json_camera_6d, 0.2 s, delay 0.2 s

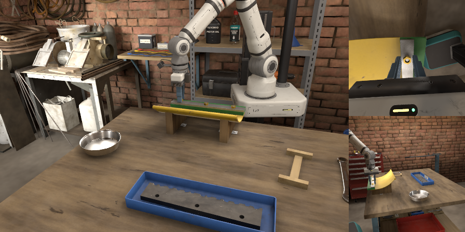R 28 -79 1167, 4 90 43, 31 -42 85, 25. Base. Camera 529, -4 -90 -43
{"arm": {"position": [0.028, -0.079, 1.167], "rotation": [-0.950, -0.094, 0.297, 0.308, -0.420, 0.854], "gripper": 0.025}, "base": [0.000, 0.000, 0.000]}

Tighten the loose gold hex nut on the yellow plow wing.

{"arm": {"position": [0.028, -0.079, 1.167], "rotation": [-0.950, -0.094, 0.297, 0.308, -0.420, 0.854], "gripper": 0.008}, "base": [0.000, 0.000, 0.000]}
